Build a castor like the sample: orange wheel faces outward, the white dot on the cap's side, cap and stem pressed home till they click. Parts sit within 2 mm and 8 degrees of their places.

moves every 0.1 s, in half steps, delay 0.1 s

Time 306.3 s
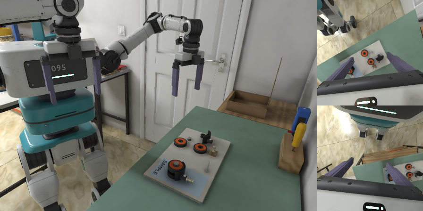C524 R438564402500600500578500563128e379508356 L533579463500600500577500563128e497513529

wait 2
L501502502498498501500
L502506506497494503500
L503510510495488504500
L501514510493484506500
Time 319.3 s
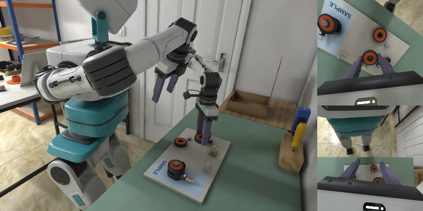C524 R506573435481592535562484577078e478525350 L551622436500600499484501599058e536549510

R505506496509508508500 L494482502479500506500
R507514494514516512500e488522474 L490488503471502509500
R510516493519520515500 L489488503466502510500
R512516492522522516500 L487484504464502511500
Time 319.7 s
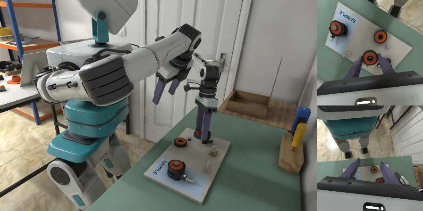C524 R507574434478587544570482569078e477529347 L549618437496598482484517597058e536550520

R512518492522524518500 L487482504464502511500
R512518492522524518500 L489482503464502511500
R514518492522524518500 L489482503464500511500
R514516492522524518500 L489482505464500511500
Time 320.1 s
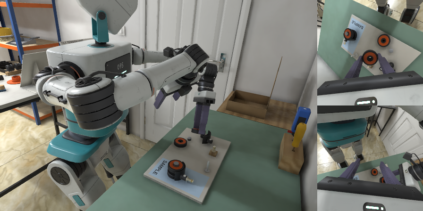C524 R510578432476575562583482553078e473538340 L547614438488589456483542589058e532556537

R514516490522524518500 L487480506464502511500
R516516489522524518500 L487480506464502511500
R516516489522524518500 L487478506464502511500
R516516491522524518500 L487478506464502511500
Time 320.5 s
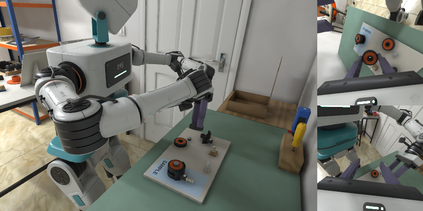C524 R514582430480559578593488533078e467547334 L544610439481572433479564574058e525564550

R516516491522524518500 L487478506463502509500
R517516488522524516500 L488478508463502509500
R517514487522524516500 L488476508464502511500
R517514488522524518500e468528485 L490476509464500511500e471526523
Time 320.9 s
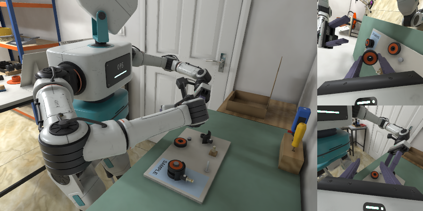C524 R517585427488543590599497514078e461556330 L541605441476549417475580555058e518571559

R517516488522524518500e467528487 L490476509464500511500
R517516487522524518500e467530489 L491476511463502509500
R519516486522524518500e468530491 L488476510463502509500e473544506
R519516486522524518500e470530492 L487478506466502510500e473554500
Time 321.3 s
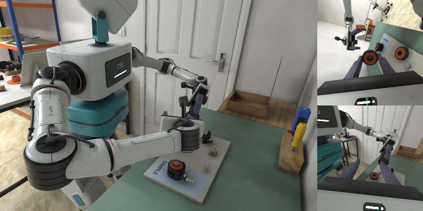C524 R521589424501526596599510497078e454562327 L539599443472523407469590531058e511577564

R519516486522524518500e469528493 L487478498469502509500e474558491
R519516486522524518500e469528495 L484484475477502507500e482558476
R520516484522524516500e472526496 L479490450487500504500e493558462
R520516484522524516500 L475496430494500502500e499554454
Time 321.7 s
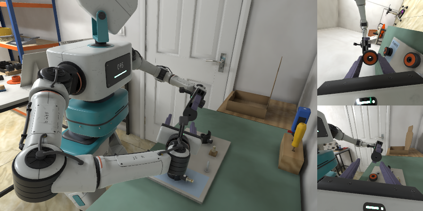C524 R525592421516511598595526482078e448569326 L536595440470502405464592513058e506589562

R516514485519522515500 L476498426e506542452
R512510490514514511500 L483500443e510522464
R507506494508508506500 L489500464e508508479
R504502499 L495500483e505502490
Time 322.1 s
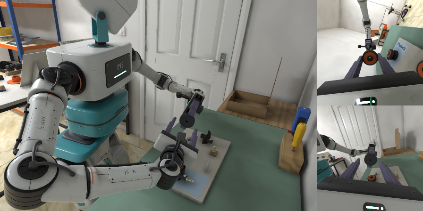C524 R529595418529501596589538473078e443573325 L531595426470500405463592512058e507598552

hold
R500500500500500500500
hold
R501500502
R505500515
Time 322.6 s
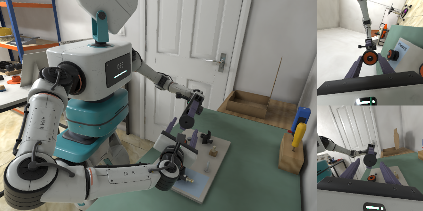C524 R529595418530500596588538473078e443574325 L531595425470500404463592512058e508598551

R509500529
R510500539
R510500541
R506500527
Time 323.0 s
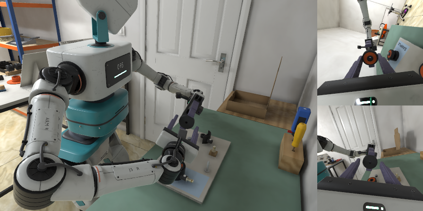C524 R531595425529500596588538473078e446575327 L531595425470500404463592512058e508598551

R503500511
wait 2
R502500499500500500460
R500500500500500500460
R500500500500500500460
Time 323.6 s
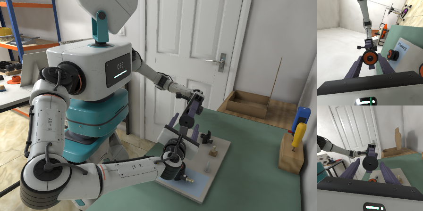C524 R532595428530500596588538473078e448576328 L531595425470500404463592512058e508598551

hold
R500500500500500500460
R500500500500500500490
R500500500500500500490 L500500500500500500517
R500500500500500500490
hold
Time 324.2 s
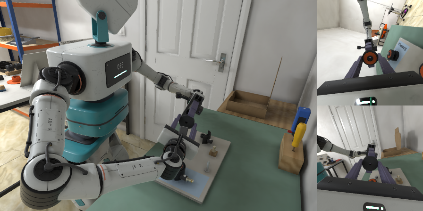C524 R532595428530500596588538473059e448576328 L531595425470500404463592512058e508598551

hold
hold
hold
R499500498 L501500502
R497500490 L503500511
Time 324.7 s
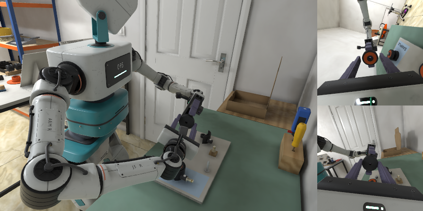C524 R532595428530500596588538473059e448576328 L531595425470500404463592512075e508598551

R495500483 L509502524500498500487
R497506476492500502500 L515506535506496500500
R499512475483498505500 L519508536515494502500
R502518480473498506500 L523514529524490503500
